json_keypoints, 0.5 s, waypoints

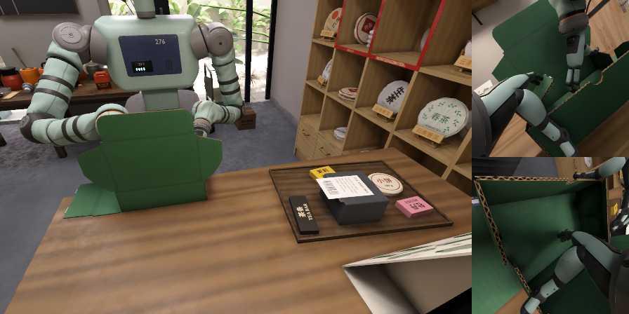R 461 -69 890, 41 -32 -85, -12 91 -40, 81, tips 15 -32 88, 18 110 90, 4 111 90. L 392 67 915, 42 -33 -85, -87 14 -48, 81, tips 13 31 89, 19 -111 89, 3 -111 91. Base. Camera 1007 64 1336, -81 20 -55, 25 97 0
{"right": {"points": [411.8, -30.2, 992.6, 467.3, -114.7, 910.6, 455.3, -23.3, 870.2], "thumb": [15.4, -31.7, 87.9], "index": [17.6, 110.4, 89.6], "middle": [3.8, 111.0, 90.4]}, "left": {"points": [342.0, 106.2, 1016.6, 348.4, 73.8, 890.7, 435.6, 59.8, 939.0], "thumb": [12.7, 31.4, 89.1], "index": [19.0, -110.9, 89.1], "middle": [3.4, -111.0, 90.7]}, "base": [0.0, 0.0, 0.000]}

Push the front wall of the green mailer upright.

{"right": {"points": [412.8, -27.9, 979.3, 468.6, -114.8, 900.1, 456.3, -24.9, 856.7], "thumb": [16.8, -27.7, 92.2], "index": [27.6, 113.8, 87.3]}, "left": {"points": [362.8, 74.9, 1010.2, 339.6, 79.6, 882.2, 435.5, 58.2, 903.6], "thumb": [12.7, 31.4, 88.1], "index": [18.3, -108.6, 91.8]}, "base": [0.0, 0.1, 0.000]}
